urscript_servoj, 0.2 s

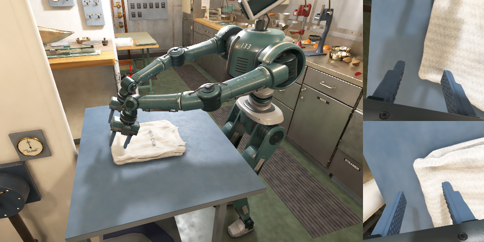R joints 81 1 -104 30 -96 53 -55, 706 -93 902, 42 1 -91, -91 0 -42, 52. L joints 74 5 -79 35 -121 61 126, 704 104 903, 42 0 -91, -91 -2 -42, 53. Torso joints 447. Base. Camera 652 917 1490, -24 -82 -52, -96 28 0
servoj([1.4097, 0.0217, -1.8233, 0.5227, -1.6746, 0.9323, -0.9611]) # right
rq_move(134) # right
servoj([1.2893, 0.0805, -1.3838, 0.6091, -2.1115, 1.0616, 2.1956]) # left
rq_move(133) # left
set_torso([0.447])
set_base([0.000, 0.000, 0.0000])

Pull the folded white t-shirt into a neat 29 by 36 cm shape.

servoj([1.3955, 0.0448, -1.8837, 0.5937, -1.7735, 0.8153, -0.8281]) # right
servoj([1.2541, 0.1176, -1.4241, 0.6872, -2.2055, 0.9584, 2.3023]) # left
